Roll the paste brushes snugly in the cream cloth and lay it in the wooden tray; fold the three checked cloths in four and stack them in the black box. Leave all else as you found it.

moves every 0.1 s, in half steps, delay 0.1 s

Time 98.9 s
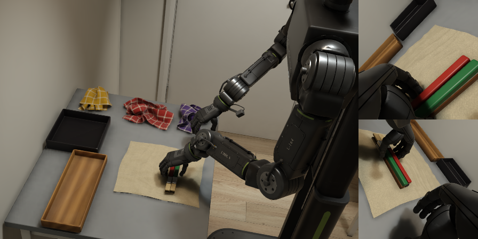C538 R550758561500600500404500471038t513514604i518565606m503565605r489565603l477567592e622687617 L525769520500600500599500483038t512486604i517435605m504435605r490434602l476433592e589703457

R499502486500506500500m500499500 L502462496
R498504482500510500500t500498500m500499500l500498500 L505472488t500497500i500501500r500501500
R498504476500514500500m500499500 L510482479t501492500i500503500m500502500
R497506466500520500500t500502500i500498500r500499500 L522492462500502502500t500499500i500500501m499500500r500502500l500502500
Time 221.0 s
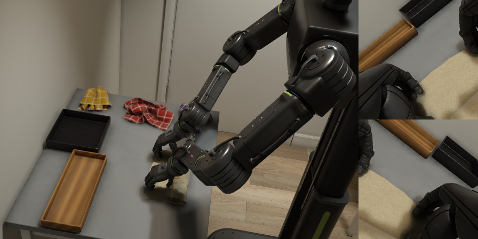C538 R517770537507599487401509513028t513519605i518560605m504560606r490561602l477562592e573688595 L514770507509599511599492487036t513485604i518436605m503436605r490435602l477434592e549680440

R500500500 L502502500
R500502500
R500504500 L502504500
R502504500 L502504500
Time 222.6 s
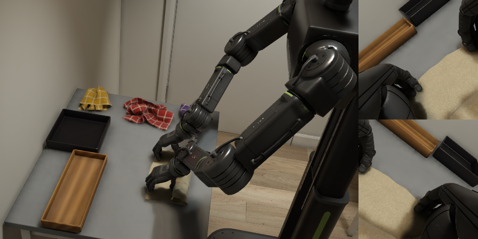C538 R518771537506599487401508513043t512512604i518567605m503569605r489567602l477569592e575688595 L516771506509599511599493487048t512490604i518430605m504430605r490430602l476428592e550680440

R508500499t500493500i500504500m500509501r500504500l500504500 L506500501t500503500i500497500m499493500r500497500l501499500
R508500499t500496500 L506500499500500502500m499494501l501498500
R508502499t501495500i500504500m500509501r500504500l500504500 L506500499t500503500i500497500m500494501r500497500l501499500
R508502501i500504500m500508500r500503500l501501500 Ll500498499
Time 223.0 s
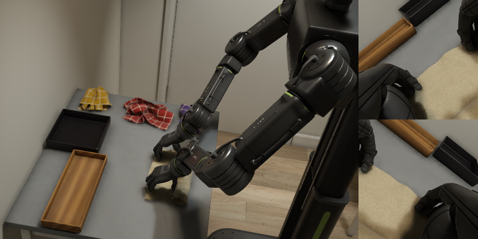C538 R520771537506599487401508513053t512506605i518571605m503574605r489572602l477574592e575689596 L516771506508599511599493487054t512493604i518427605m503425605r489427602l477425592e550681440

R508502501500500500500t501494500i500504500m500509500r500504500l501502499 L504500498t500504500i500497500m500495500r500497500l500498499
R506502501l500502499 L504500498i500498500
Lt500504500
R504502500t500497499 L504500500t500504500
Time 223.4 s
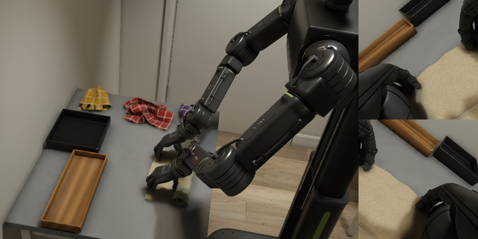C538 R520771537506599487401507513062t513502605i518575605m504578605r489576602l477576591e576689596 L517771506508599511599494487059t513495604i518424605m503422605r489424602l478426592e550681439

Rt500503500i500498500m499501501r500496500l500496501 Lt500505500
R504502500500500500500t500509500i500495500m500497500r500495500 Lm499498501
Rt500515500i500492500m500495500r500495500l500496501 Lm500499501
Rt500510500m500495500r500496500l500497500 Lt499504500
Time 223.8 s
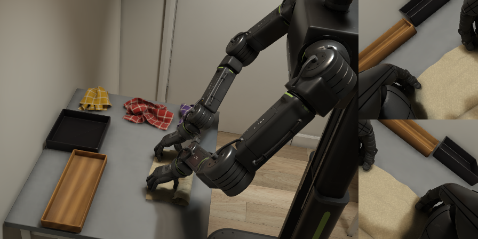C538 R520771537505599487401507513058t513505605i518573605m504578605r489573602l477574591e576689596 L517771506508599511599493487060t513496605i518424605m503422605r489424602l478426592e551681439

Rt499493500i500505500m499499501r500505500l500503500 Lt499504500m500499500
Lm500499500l499497499
Rm499501501
Rm499501501l500502499 Lt499504499i500501500r500501500
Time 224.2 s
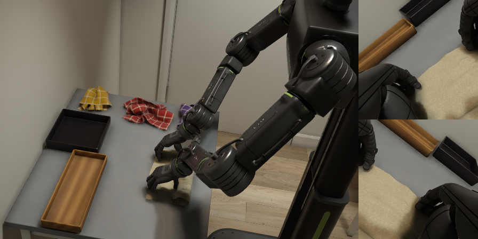C538 R521771537505599487401507513057t512505605i518574605m504575605r489575602l477576591e576689596 L517771506508599511599494487061t513497605i518424605m503424605r489424602l477425592e551681439

R502502500 Lt499497500i500504500m500501500r500506500l500503500
Rm499501501 Lt500491500i499506500m500503500
R502498500 L502496500t500490500i499507500m500504500r500505500l500503500
R500492500m500502501 L500490500t500503500i500496500m500499500r500496500l499495499
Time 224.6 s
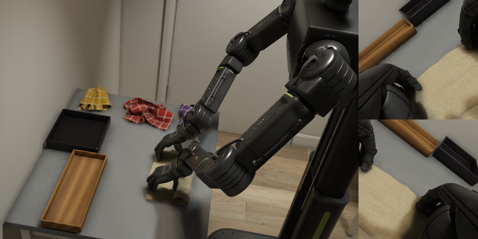C538 R521771537505599487401507513059t512503605i518575605m503575605r489576602l477575592e576689596 L517771506508599511599494487052t513492605i517429605m503425605r489429602l478430593e551681439

R498486502500500500500 L496484502m500498500e488488497
R498484502500500502500 L496482502500500502500m500498500
Ll500496499
R500492500m500499499 Ll500497499
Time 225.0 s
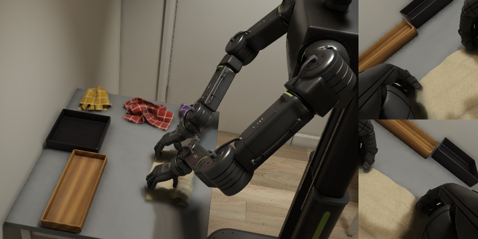C538 R520769537505599487401507513060t512503605i518575605m503576606r489576602l477575592e576689597 L517769506508599511599494487059t513496605i518425605m503424605r489425602l477426592e550680438

hold
hold
hold
R500496502 L500496500
R500490502500500502500 L496492500502500502500
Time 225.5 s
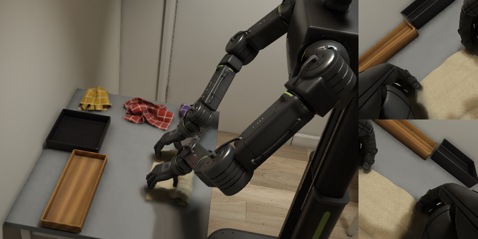C538 R520769537505599487401506513060t512503605i518575605m503575605r489576602l477575592e576688597 L516769506507599511599494487060t513497605i518424605m503424605r489424602l477423591e549679438

R498482504502500504500 L494484499502500504500
R498476502501500506500t500498500i500502500m500502500r500502500l500504498 L494476499t500502500i500498500m500498500r500497500l500498499
R504470500501500506500 L502470498501500506500
R514468497499500506500t500497500i500503500m500503500r500503500l499505498 L512466497501500506500t500503500i500497500m500497500r500496500l500497499
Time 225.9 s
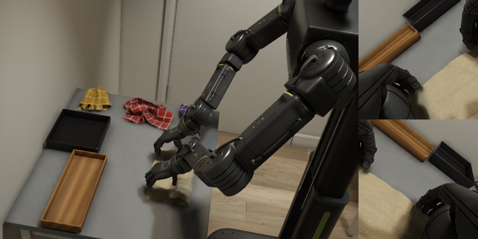C538 R519766537503599488401504513062t512502605i518576605m503576605r489577602l478575592e576688599 L515766506506599512599496487062t513498605i518423605m503423605r489423602l477423591e549679437

R526470497499500506500i500503500m500503500r500503500l499505498 L526468497501500506500m500497500
R537474496501500506500t500497500i500503500m500503500r500503500l499506498 L537474496501500506500t500503500i500497500m500497500r500498500l499496498
R545482494501500506500 L545484494499500506500
R551492493501500506500t501498500i500502500m500502500r500502500 L551492495499500506500t500502500i500498500m500498500r500498500l500497499e518506486
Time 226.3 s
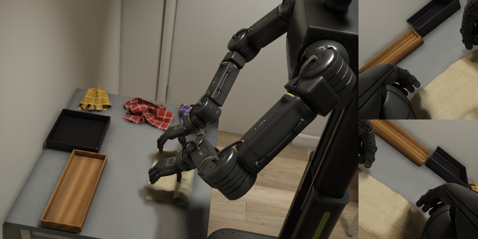C538 R523762537499599488401501513068t512499605i518580605m503580605r489581602l477579590e578688601 L519761506502599512599499487069t513501605i518420605m503420605r489420602l477421590e550678434

R555500493501500506500l500502499 L555500493501500506500e519510488
R557504494501500506500t500498500i500502500m500502500r500502500l500502499 L555504493501500506500t500502500i500498500m500498500r500498500l500496498e521512490
R551506493499500506500 L551506493501500506500i500499500e523514492
R545508494499500506500t500499500 L543508494501500506500e521514494
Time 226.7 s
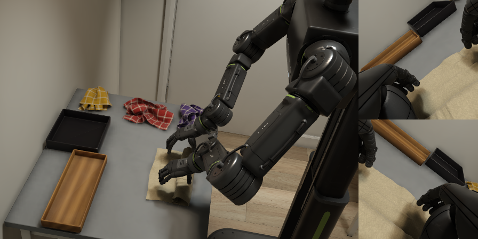C538 R531761536496599489401497513073t513496605i518582605m503582605r489583602l477582589e583690603 L527761505499599513599503487073t513504605i518417605m503418605r489418603l477419589e554679431

R530510497 L532510497
R522514498 L522512498
R514516499 L514516499500500502500
R510520499e501504492 L510520499
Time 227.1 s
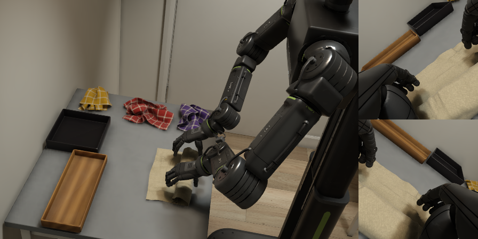C538 R536763535494599488401495513074t513496605i518583605m503582605r489583602l477582589e586691603 L532763504497599513599505487074t513504605i518417605m503417605r489417603l477419589e556681431

R508524499e499504490 L508524499
R508526499e499504490 L508526499
R506530501 L506530501
R506530501 L504530498
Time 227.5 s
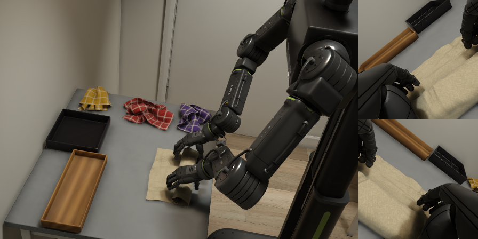C538 R537767535494599488401495513074t513496605i518583605m503582605r489583602l477582589e587692602 L533767504496599513599505487074t513504605i518417605m503417605r489417603l477419589e558683432

R504522500 L504522500
hold
L502504500
hold
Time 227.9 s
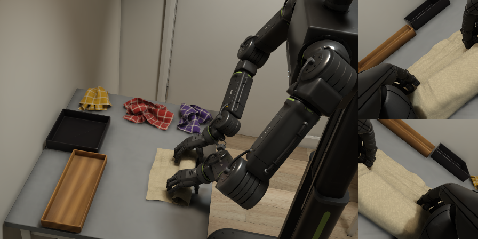C538 R537770535494599488401495513074t513496605i518583605m503582605r489583602l477582589e587693600 L533770504496599513599505487074t513504605i518417605m503417605r489417603l477418589e559684433

hold
Rt500502500i500497500m500497500r500498500l500497501 Lt500498500i500503500m500503500r500502500l500503501
Rt500508500i500492500m500491500r500492500l500492503 Lt500493500i500509500m500508500r500507500l500508503
Rt500511500i500488500m500488500r500488500l500488502 Lt500489500i500512500m500512500r500511500l500512502
Rt500511500i500489500m500488500r500488500l500488501 Lt500490500i500512500m500512500r500511500l499512501
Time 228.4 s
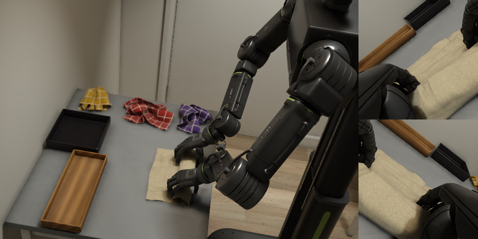C538 R537770535494599488401495513067t513499605i518579606m503579605r489580602l477577591e587693600 L533771504496599513599505487068t513502605i518421605m503421605r489420603l478423591e559685433

Rt500510500i500489500m500488500r500488500l500491499 Lt500491499i500512500m500512500r500511500l499509499
Rt500510500i500488500m500488500r500488500l500491499 Lt500491500i500512500m500512500r500512500l500509499
Rt500510500i500489500m500489500r500489500l500496500 Lt500490500i500505500m500506500r500512500l500504500
Rt500498500i500494500m500494500r500497500l500496500 Lt500497500i500501500m500501500r500507499l500502500
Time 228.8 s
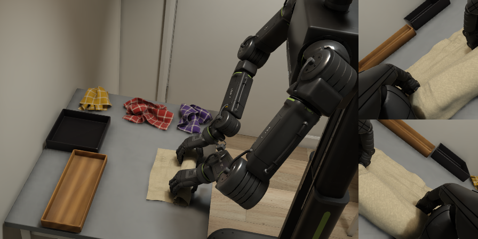C538 R537770535494599488401495513045t513508605i518565606m503566606r489565602l477563592e587693600 L533770504496599513599505487043t513492605i518436605m503435606r489434603l477437592e559685433

Rt500498499i500497499m500498499 Lt500490499i500503499m500501499r500503499l500501500
Rt500506499i499494498m500497498r500497499l500497500 Lt501484498i500507499m500503499r501505498
Rt501514499i499492498m500496498 Lt501482498i500507499m500504499r501504499
Rt501518499i499490498m500495498l500498500 Lt501482498i499508499m500505499r501503499l500501500
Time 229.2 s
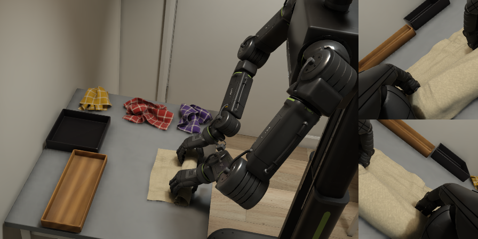C538 R537770535494599488401495513045t513504604i518562605m503562606r489561602l477559592e587693600 L533771504496599513599505487042t512492605i518438605m503437605r489436603l477440592e559684433

Lt501482498r500503499
Rt501518499m501494499l500499500 Ll500501500
Ri500491499 Lt501482498r500502499l500501500
Rl500499500
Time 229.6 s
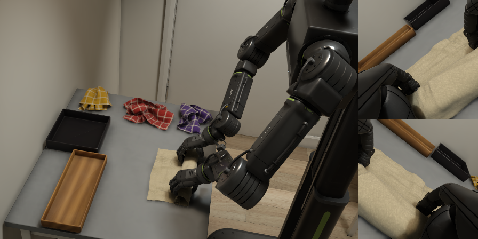C538 R537771535494599488401495513042t513506604i517560605m503562605r489560602l477557592e587693600 L533771504496599513599505487041t512492605i517438605m503437605r489435602l477441592e559684433

Ri500490498
Rm500494499l500499500
hold
Rt501518498
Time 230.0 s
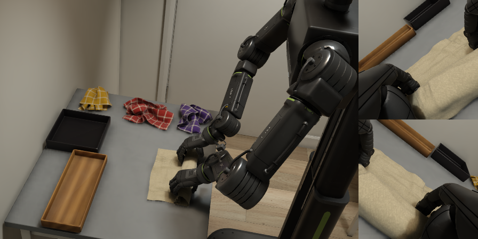C538 R537770535494599488401495513042t513506605i518560605m504561606r489560602l477556592e587693600 L533771504496599513599505487041t512491605i517438605m503437605r489435602l477441592e559684433

Rm500494498l500499500
hold
Rt501519498i500489498m500493498l500499500
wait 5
R498498500499500490500 L498498500497500488500
R496496502498500478500 L496494502496500478500
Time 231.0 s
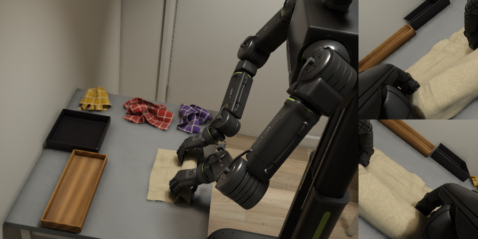C538 R537770535494599488401495513042t513506604i518560606m504561606r489560602l477554592e587693600 L533771504496599513599505487041t512491605i517438605m503437605r489435602l477441592e559684433

R492494501497500468500 L494492501495500467500
R492492501496500463500 L492492501496500463500e459470506
R492492501494500461500 L492492501496500461500
R494492501494500461500 L494492501496500461500
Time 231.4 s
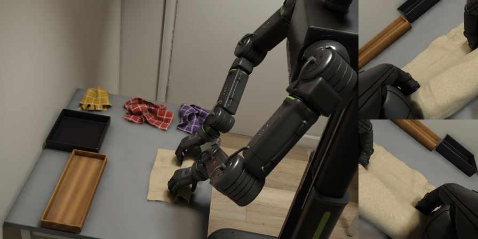C538 R536770535508599487401509513041t513506604i518560606m504561606r489560602l477554592e584691601 L532770504511599511599491487041t512491605i517438605m503437606r489435602l477441592e555682433

R492492501494500461500 L494492501494500461500
R492492501496500461500 L494492501494500461500t502482497i500509498r500502500l500501500
R492494501496500461500e455478491 L492492501494500461500
R492494501496500461500 L490492501494500461500
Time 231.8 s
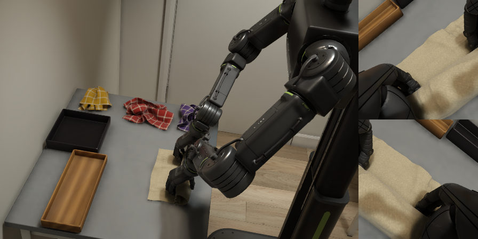C538 R536769535528595484406530512041t513506604i518560606m504561606r489560602l477554592e578688600 L532769504531595508595470488041t512491605i517437605m503437606r489435602l477441592e549677435

R492494501496500461500 L490492503496500461500
R490494503494500461500 L490492503496500461500
R490494501494500461500 L490494501494500461500e468480535
R490496501494500463500 L490494501494500461500e472484539
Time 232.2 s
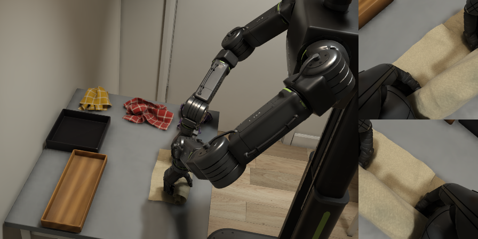C538 R535768536545587482413548512041t513506604i518560606m504561606r489560602l477554592e572685598 L531768504548588506587453488041t513491604i518437605m503437606r489435602l477442592e544674439

R492496501496500463500 L490494503494500461500
R490496501496500463500 L490494503496498461500
R490498501496500461500 L490496503496498461500
R492498501496500461500 L492498503496500461500
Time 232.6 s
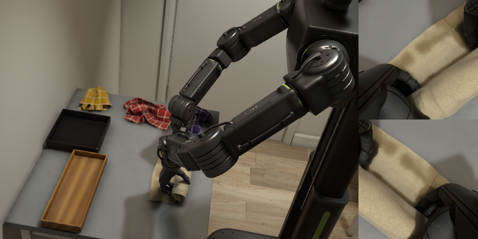C538 R534768536564574480426567510041t513506604i518560606m504561606r489560602l477554592e567684593 L529767504567574503574433490041t513491604i518437605m503437606r489435602l477442592e540672445

R490498501494500461500 L492498503496500461500
R492498501496500463500 L492498503496500463500
R496498502497500474500 L496496502497500474500
R500500500
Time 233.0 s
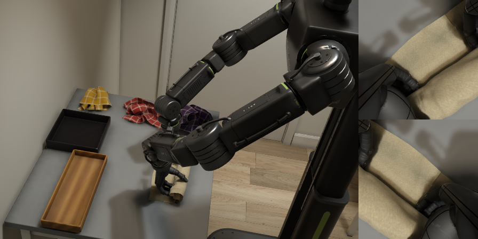C538 R532767536577560478440580508041t513506604i518560606m504560606r489560602l477554592e563683584 L528767504580560502560421492041t513491604i518437605m503437606r489435602l477442592e539674453

L502498500
hold
R504500500500500500500
hold
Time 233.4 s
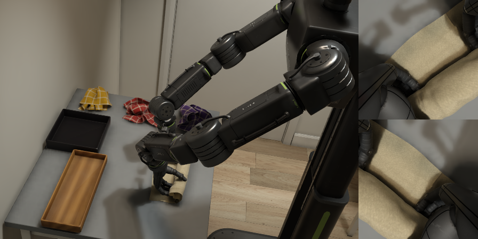C538 R532767536582553477448585507041t513506604i518560606m504560606r489560602l477554592e561683580 L527766504585553501553415493041t513490604i518437605m503437606r489435602l477442592e540675456

hold
hold
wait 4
R504496500500500502500m500494498l500499500
R504492500501500506500t501517499i499493498m500496499r501500500l500502500
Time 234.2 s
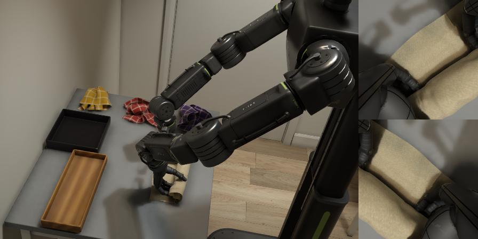C538 R532767536582552477448585507041t513506604i518560606m504560606r489560602l477554592e561683580 L527766504585553501553415493041t513490604i518437605m503437606r489435602l477442592e540675456

R502488500501500508500t500509500i499502500m500504500r501505500l500509501
R502488500501500508500t500507500i500506500m500506500r500506500l500512500
R500488500501500508500t499500500i500511499m500510499r500508500l500514500
R502488500501500510500t500503500i500505499m500504499r500504500l500507499
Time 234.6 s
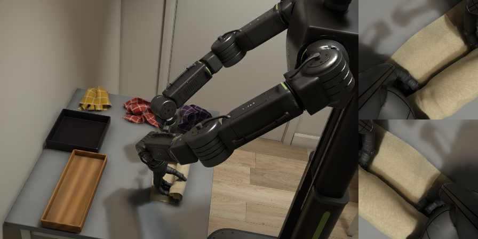C538 R532766536580555478445583507043t512509605i518564606m504565606r490565602l477562592e562683583 L527766504585553501553415493041t513491604i518437605m503437606r489435602l477442592e540675456

R502490500502500518500t500497500i500507499m500507499r500507500l500509499
R502490500503500526500t500499500i500502500m500502500r500503500l500504500
R504490498505500533500t500493500i500506500m500506500r500507500l501505500e511494547
R506490499504500537500t500497500i500501500m500501500r500502500l500501500
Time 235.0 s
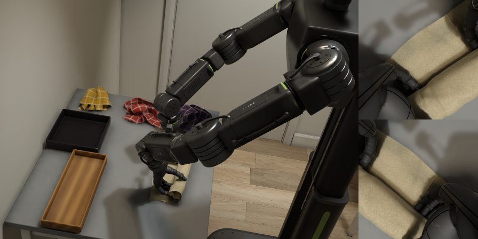C538 R532765536577561478440579508050t512509605i518572605m503572605r489571602l476573592e563683588 L527766504585553501553415493041t514490604i517437605m503437605r489435602l477442592e540675456

R506492499504500537500t500493500i500505500m500506500r500506500l500505498
R506492497504500537500t500493500i500506500m500506500r500506500l500506498
R506494497504500539500
R508496497504500541500
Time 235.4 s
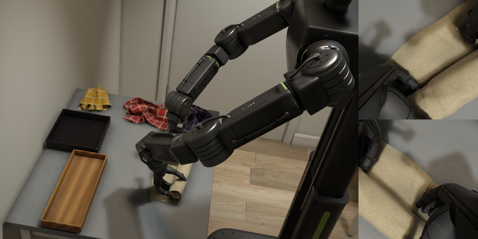C538 R531764536562576481424564510064t512501605i518578605m503578605r489578603l477579590e566682595 L527766504585553501553415493041t514490604i517437605m503437605r489435602l477442592e540675456

R510498499504500541500
R512500497504500541500
R512500499504500541500
R514502497504500541500
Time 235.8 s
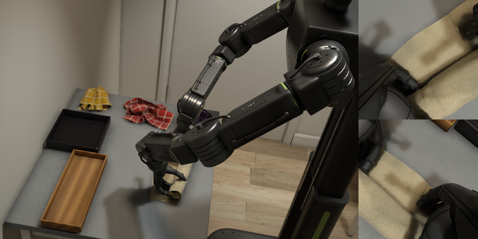C538 R532764536543588483412545511070t512498605i518581605m503580605r489581602l477581589e570683600 L527766504585553501553415493041t514490604i517437605m503437605r489435602l477442592e540675456

R512502499504500541500e531516511
R512502497504500543500t500502500i500499500m500499500r500499500l500499500e531518507
R510500497506500543500t500504500i500496500m500498500
R508500499506500545500t500501500i500497500l500499500
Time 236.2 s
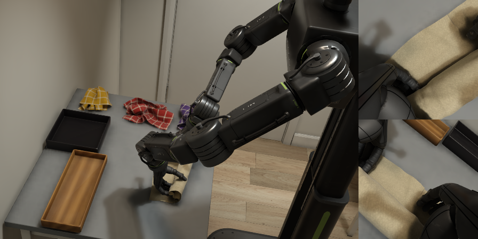C538 R533765535523596485404525512069t512498605i518580605m503580605r489581602l477581590e575686602 L528766504585553501553415493041t514490604i517437605m503437605r489435602l477442592e540675456

R508500499506500545500t500502500i500497500r500498500l500499501
R508500499506500545500t500508500i500495500m500497500r500497500l500498501
R508500497506500545500t500501500i500498500m500499500
R508500497506500545500t500505500i500496500m500497500r500492500l500494502
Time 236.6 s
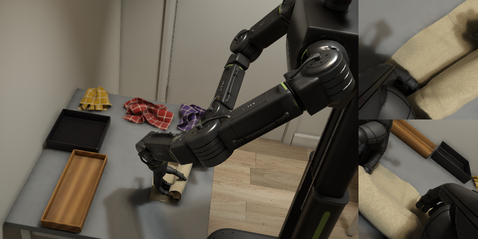C538 R533765535499599488401501513061t512503605i518576605m503578605r489578602l477579590e581689602 L527766504585553501553415493041t514490604i517437605m503437605r489435602l477442592e539675456

R508500497506500545500t500499500i500501500r500498500l500497501e530520485
R508502499506500545500t500501499i500499500m500497500r500499500l500499501e526518482
R508502499506500545500t500502500i500497500m500499500r500496500l500496500
R508502499504500543500t500508500i500493500m500498500r500494500l500495500
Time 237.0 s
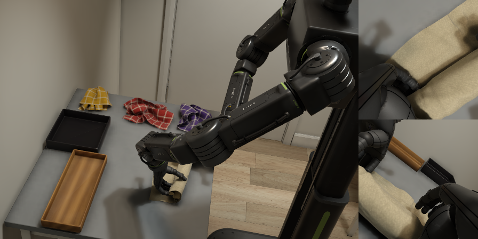C538 R533765535475597491404477512057t512505605i518574605m503575605r489574602l477575592e587693600 L527766504585553501553415493041t514490604i517437605m503437605r489435602l477442592e539675456

R506500497503500532500t500499500i500501500m500499500r500501500l500502500
Rt500498500
R502498500t500496500
hold
